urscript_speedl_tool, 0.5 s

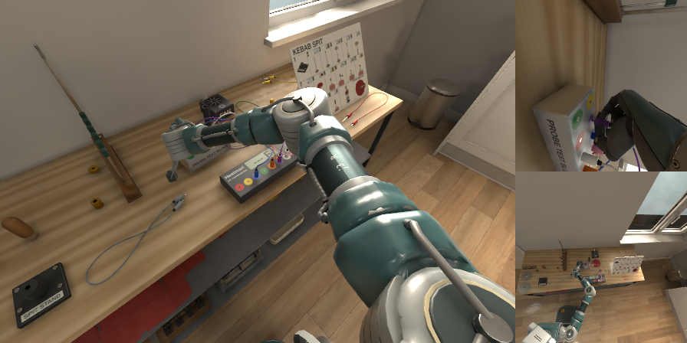R -214 530 609, 38 64 67, -87 -1 50, 0, tips 16 36 106, 18 57 109, 6 45 63, -10 43 56, -22 42 51. Base. Camera 599, 0 76 65, 100 0 0

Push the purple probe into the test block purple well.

speedl(in_tool([0.010, -0.001, 0.009, 0.00, 0.00, 0.00]), a=5)
rq_move(255)
set_thumb([0.000, 0.000, 0.000])
set_index([0.000, 0.000, 0.000])
set_middle([0.000, 0.000, 0.000])
set_ring([0.000, 0.000, 0.000])
set_little([0.000, 0.000, 0.000])
set_base([0.000, 0.000, 0.000])
